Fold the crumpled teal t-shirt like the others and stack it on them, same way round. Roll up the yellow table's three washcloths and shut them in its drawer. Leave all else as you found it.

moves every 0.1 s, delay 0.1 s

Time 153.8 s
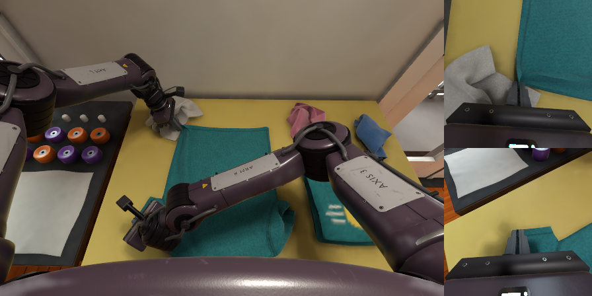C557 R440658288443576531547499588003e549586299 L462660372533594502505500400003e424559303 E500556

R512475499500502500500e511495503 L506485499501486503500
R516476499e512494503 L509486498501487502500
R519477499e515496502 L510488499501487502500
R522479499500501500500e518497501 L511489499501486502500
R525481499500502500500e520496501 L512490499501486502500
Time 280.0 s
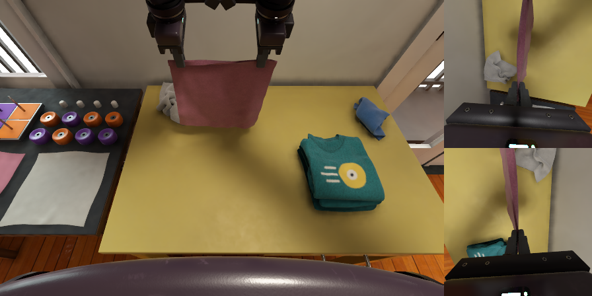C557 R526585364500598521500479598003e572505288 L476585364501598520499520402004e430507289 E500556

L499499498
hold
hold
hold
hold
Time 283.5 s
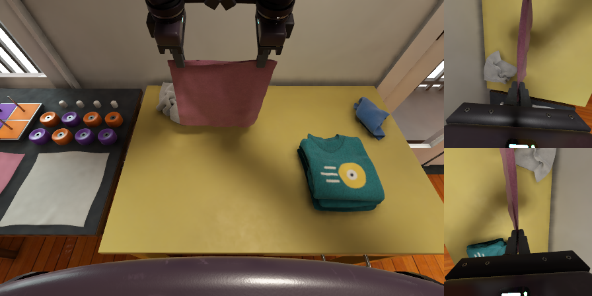C557 R526585364499598521500479598003e572505288 L476585363501598520499520402004e430507289 E500556

hold
hold
hold
hold
hold
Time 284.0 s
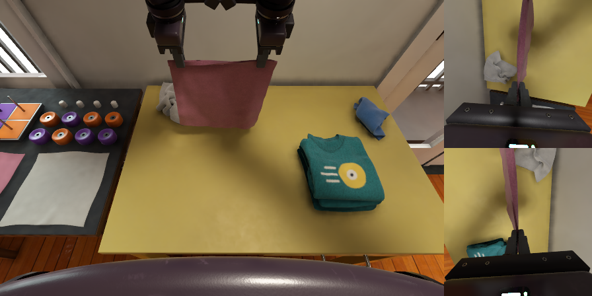C557 R526585364499598521500479598003e572505288 L476585363501598520499520402004e430507289 E500556

hold
R501508497501500500500 L500508498501500500500
R502516496 L501517496502500500500
R502520496502500500500 L501520496502500500500
R501520497 L500520497502500500500
R501520496502500499500 L500520496502499500500
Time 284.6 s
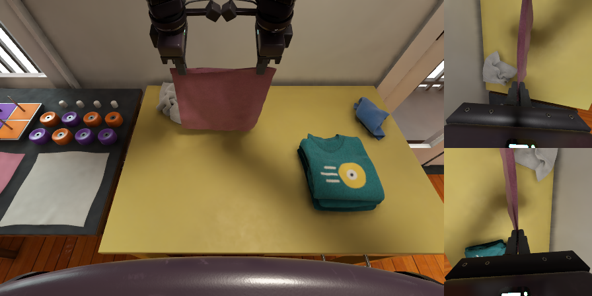C557 R526592363499597523500477597003e575508290 L476592363501598522499522402004e427510291 E500556

R501520494502500499500 L500520495503499501500
R501518490503500500500 L500519491504500501500
R501518486505500500500 L500519485504500500500
R501518484505500500500e508503499 L500518483505500500500e490504499
R501517483505501500500 L500517483505500500500
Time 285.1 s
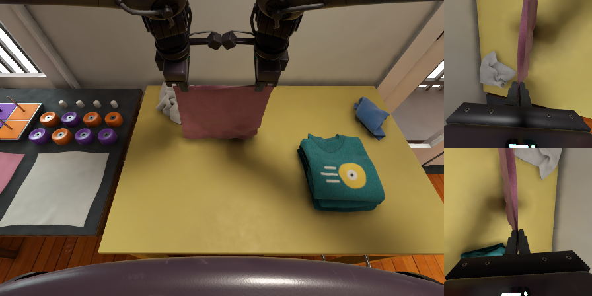C557 R526603358500596528500472596003e580511290 L477603358500596528500528404004e422513291 E500556

R500517483505500500500 L499517484505500500500
R500518484504500500500 L499518484504500500500
R501518484504500500500 L499518484504500500500
R501518483505500500500 L499518482505500500500
R501518482505500500500e507511504 L499518482505500500500
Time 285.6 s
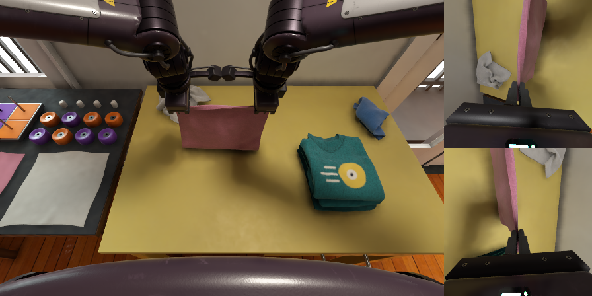C557 R526613350500593536500464593003e584514291 L477613350501593536500536407004e417516291 E500556

R500518481505500500500e509516506 L499518482505500499500
R500517482505500500500 L500518482505501499500
R501517482504500500500 L500518482504500500500e494516506
R501518482504499500500 L499517482504500500500e495516506
R500518483505499501500 L499517482505500500500e499513506
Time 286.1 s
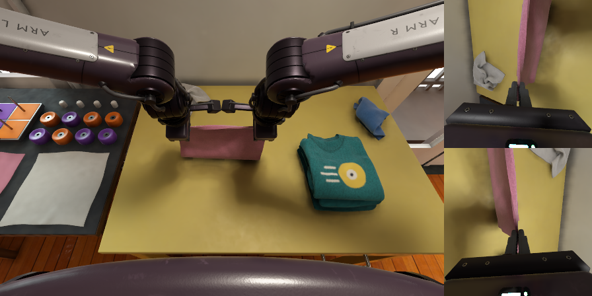C557 R526622341499590543500457590003e587519293 L477622341502590543500543410004e415521292 E500556

R500517482505500501500e503517507 L499517482505500500500e502511506
R501517482504500500500e505522508 L500518482504500500500e503510506
R502518482504500500500e500520508 L500518483504501500500
R501518483504500500500 L500518483504501500500e501518507
R500517482504500500500 L499517482504500500500e497523507
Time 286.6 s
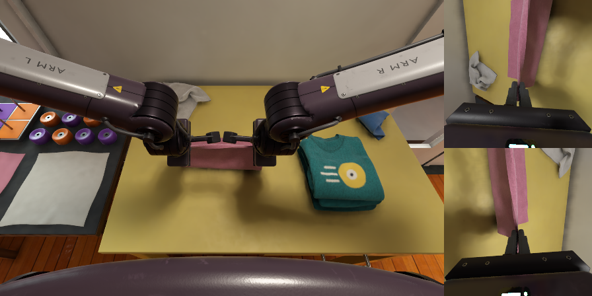C557 R526632332498586551500449586003e588528296 L477633332503586550500550414004e415527295 E500556

R500517482504500500500e497520508 L499517482504500499500e501522507
R500518482504500500500e501527507 L499518482505500499500e505518508
R501518482505500500500e499525507 L500518482505500500500e504523507
R501517482505499500500e498525506 L500517482504500500500e500528505
R500517482504499500500e500528504 L499517482504500500500e503525504
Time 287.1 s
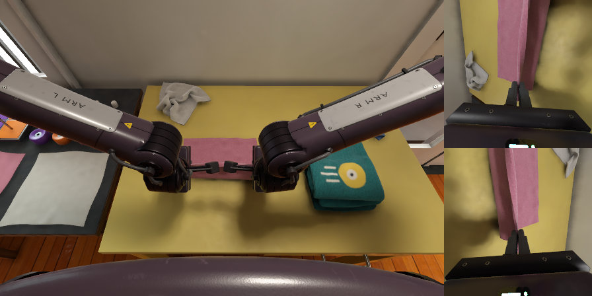C557 R526644322496582558500442582003e586542301 L477644322504582558500558418004e416542300 E500556

R500517482504500500500 L499516483504501500500
R501516483504500500500 L500516483504501500500
R501516483504500501500 L500517482504500500500
R500516483504500501500 L499515484504500500500
R500510489 L499509490
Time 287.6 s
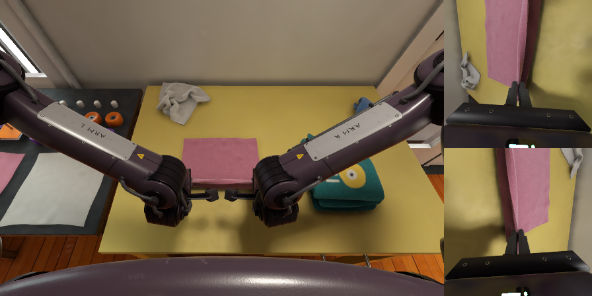C557 R527653312495577563500437577003e582555303 L477653312506577563500563422004e420554303 E500556

L500503496501500500500
hold
hold
R501500499494500499500 L499500499495499501500e494495497
R502501498489500499500e514485495 L499501499489499501500e483493494
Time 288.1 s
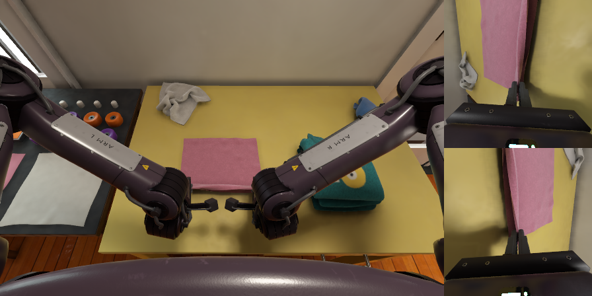C557 R526655311495577563500437577003e582554303 L477655311506577563500563423004e420555302 E500556

R501501498487500499500e522493491 L500500499486500501500
R501501497486500499500 L500500498486500501500
R502500498486500499500 L500500498486499501500
R502500498486500500500 L500500498486499501500
R501500498485500500500 L499499498486500501500
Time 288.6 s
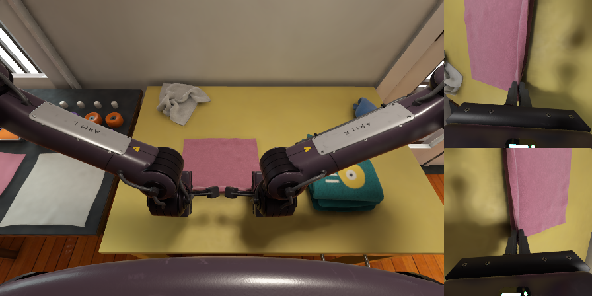C557 R527656310496589545499455589003e589552300 L477656310504589545500545411004e414551300 E500556

R501499498485500499500 L499499498486500501500
R502499498486500499500 L500499498486499501500
R502499497486500499500 L500499498486500501500
R501500498486500499500 L499500498485500501500
R501500500486500499500 L499501499485500501500
